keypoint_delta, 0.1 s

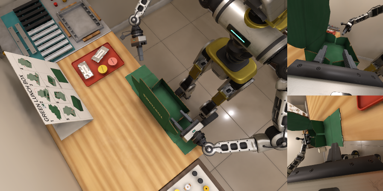R -9 985 607, 17 56 -81, -44 78 45, 0. L 173 961 259, -64 7 76, 77 0 64, 51. Base. Camera 1038, 0 93 36, 100 0 0

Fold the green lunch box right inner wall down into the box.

R497537512507496500510497500 L501509499503505502497505495 B500500500
